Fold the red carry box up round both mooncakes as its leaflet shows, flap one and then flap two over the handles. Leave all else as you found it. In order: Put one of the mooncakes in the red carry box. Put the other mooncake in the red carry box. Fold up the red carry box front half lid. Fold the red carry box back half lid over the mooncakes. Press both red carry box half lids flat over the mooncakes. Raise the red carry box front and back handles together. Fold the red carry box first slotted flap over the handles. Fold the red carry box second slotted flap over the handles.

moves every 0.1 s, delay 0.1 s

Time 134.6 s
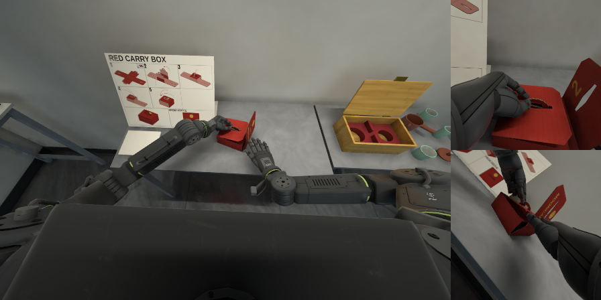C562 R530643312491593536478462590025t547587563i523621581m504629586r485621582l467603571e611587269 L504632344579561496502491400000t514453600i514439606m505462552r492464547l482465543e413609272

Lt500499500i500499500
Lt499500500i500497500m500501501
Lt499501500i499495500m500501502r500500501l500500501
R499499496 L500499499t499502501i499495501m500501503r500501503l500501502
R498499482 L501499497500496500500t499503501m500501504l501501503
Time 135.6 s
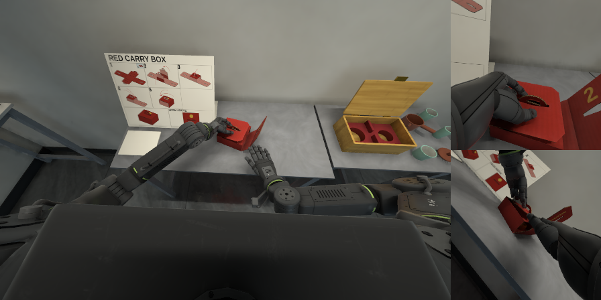C562 R530641302490593536477462590025t547587563i523621581m504629586r485621582l467603571e613589263 L505632342579562503512490401013t513476605i513435606m505463559r492466552l482466547e417613268

R501495499 L503500491500487499500t500506500l500500501
R498497503 L503500491500487500500i500499500l500500501
R495499506 L503500490500487500500r500500502l500500501
R492499509 L503500490500488500500l500500501e518511483
R489499512m500500499 L503499491500488500500l500500501e518510484
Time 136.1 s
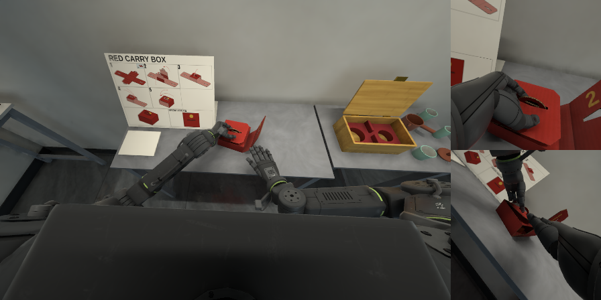C562 R530639301490593536475462589025t547587563i523621581m504629586r485621582l467603571e614587262 L506632339577561517529490405020t513483605i513437606m505463562r492466554l482466548e424619260

R485499515m500499500 L503499491500488500500e519509485
R480499520m500500499 L503499492500489500500l500501501
R477499522m500501500e481513517 L503500493500491500500i500501499
R482499516
Ri499500500
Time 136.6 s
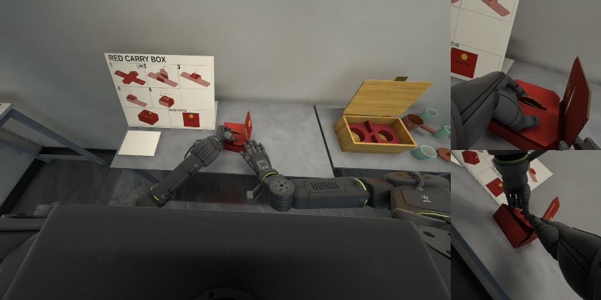C562 R524639308490593536475462589025t547587563i523621581m503629585r485621582l467603571e608591269 L508632336573561529544489411020t513483605i513437605m505463562r492466556l482467550e431623253

Rm501498502
Rm502497503
Rm502498502 Li500502500
Rm503500499
R498500491e500506493 L497500501500505500500i500503500
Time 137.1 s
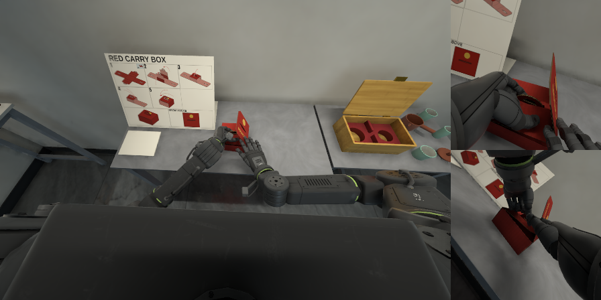C562 R521639310490593536475462589024t547587563i523620582m502628586r485621582l467603571e606593270 L508632336573561531546490412021t513483605i513436605m505463562r492466556l482467550e433623253

R495500479i498501499e498515482 L494499503499512501500
R497501469i498501499m503500500e500519471 L491499507499518502500
R502502467500501500500i500500499m502501500e504515466 L490498509498521502500i500501501
R516506471500503500500i501500500m501500501e512506460 L490498510498521501500i500499501
R531512477500506500500i501500500m499499501e519497455 L492498510498519501500i500499500
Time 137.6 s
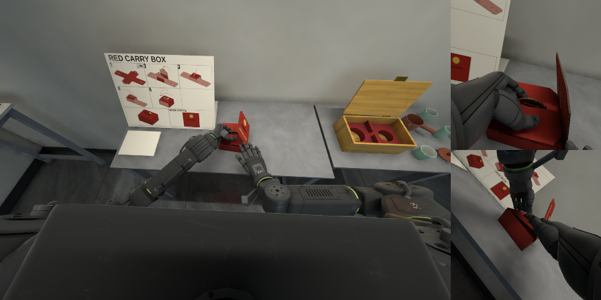C562 R521639303490593536476462589025t547587563i521621581m505629585r485621582l467603571e607597262 L506632338576563518531489406020t513483605i513439605m505463562r492466556l482467550e424619259

R545518484500509500500e525486457 L493498509498516500500
R555521490500511499500 L495498509498513500500
R550519495500510499500 L497499509498511499500
R537514498500507499500 L498499509499510499500
R520508499 L500499510499508499500
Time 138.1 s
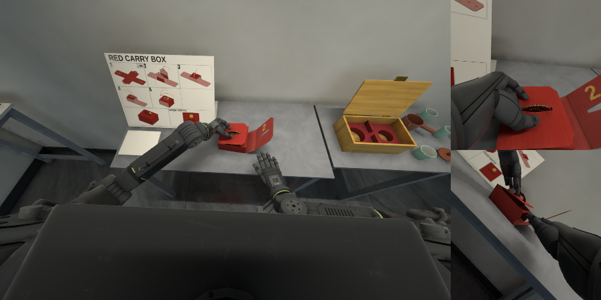C562 R539645297494593537486463592025t547587563i522621581m504628586r485621582l467603571e616592247 L504632341577564498509486401020t513483605i513438605m505463562r492466556l482467550e415611270

L501499510499507499500
L501499508
L501499504499503500500i500499500
R500499499
Li499499500
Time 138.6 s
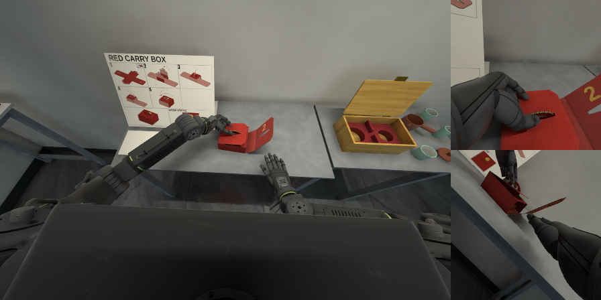C562 R544648296496593537489463592025t547587563i522621581m504628586r485621582l467603571e618589245 L504632344577563490500485401020t513484605i513438605m505463562r492466556l482467550e414608275

hold
hold
hold
L499501499496500501500
L499502500492500501500i500499501
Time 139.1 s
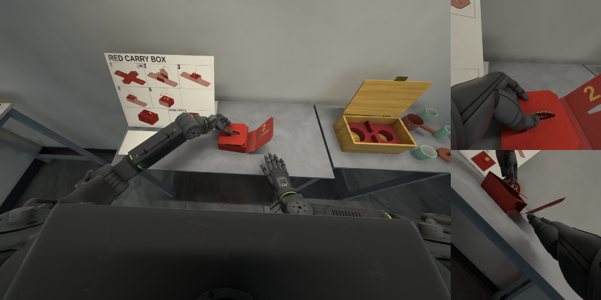C562 R544648296496593537489463592025t547587563i522621581m504628586r485621582l467603571e618589245 L504632345577563489499484401020t513484605i512438605m505463562r492466556l482467550e414607276

L499503500489500502500
L499503500488500502500
L499503500488500502500
L499504499489500502500
L500505499490500502500t500500499i499501499
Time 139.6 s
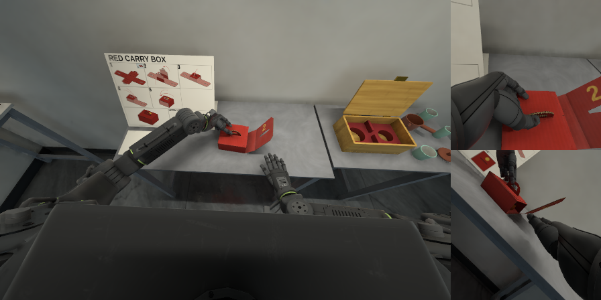C562 R544648297496593537489463592025t547587563i522621581m504628586r485621582l467603571e618589245 L504632345576562481500471404021t513484605i513437606m505463562r492466556l482467550e415606279

L500505498492500502500
Lt500499499
hold
L499503496502500500500
L499501495507500499500t500498500i497498500
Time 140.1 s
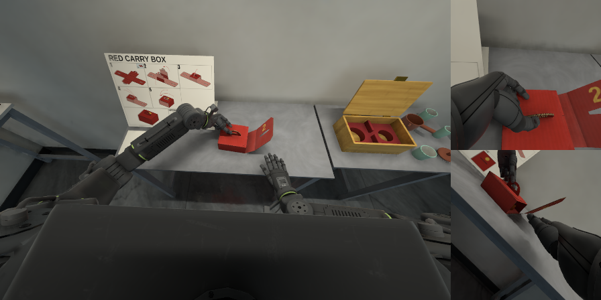C562 R544648297496593537489463592025t547587563i522621581m504628586r485621582l467603571e618589245 L504633345575561476500463407022t512485604i515439605m505463562r492466556l482467550e416605282

L498498495513500498500
L497495495517500497500i496498500
L498494496514500498500
Li499499500
Li501500500
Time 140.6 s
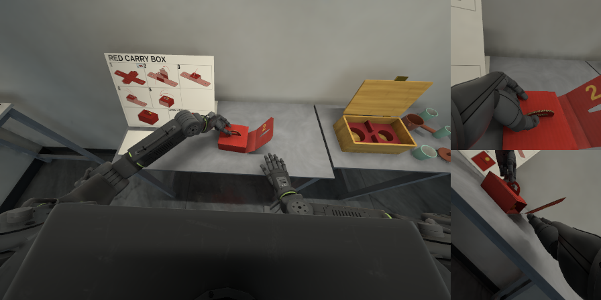C562 R544647296496593537489463592025t547587563i522621581m504628586r485621582l467603571e618589245 L503632344577563486500479402021t512484604i511437605m505463562r492466556l482467550e413607276

Li501501500
hold
hold
R501495511501501500500 L493499496503497500500
R502491523 L486498494506495500500
R500487531500502500500 L479498490508495499500
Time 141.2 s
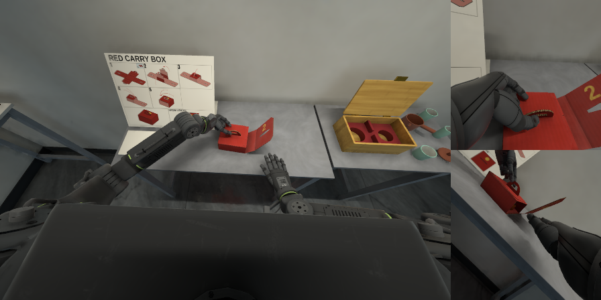C562 R544647297496593537489463592025t547587563i522621581m504628586r485621582l467603571e618589245 L503631344577563488500482402020t512484604i512437605m505463562r492466556l482467550e413607275

R497485531 L474499487508498498500
R491483527 L469502477508503498500
R486483523 L467506469509506498500e460482471
R479482517 L475511470508506498500e468485474
R474483512 L487516476506505498500
